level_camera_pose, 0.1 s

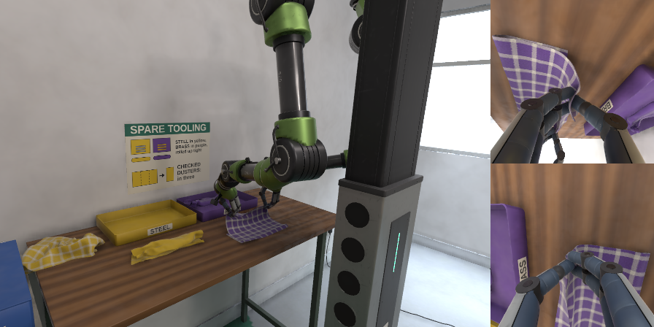R 111 434 1204, -13 95 28, 74 28 -61, 0, tips 0 -5 145, 12 2 146, -12 4 148. L -39 422 1076, 19 90 39, -79 -9 60, 0, tips 0 4 145, 12 -6 148, -12 -4 147. Base. Camera 1344, 1 21 98, 100 -4 0
R528608551487595528574528439000t500500500i500500500m500500500 L490605519519590539421491560000t500500500i500500500m500500500 B500500500

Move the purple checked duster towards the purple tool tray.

R524614555489596528570527433000t500523486i500481489m500479488 L487612523521592533420496560000t500475484i500523487m500522488
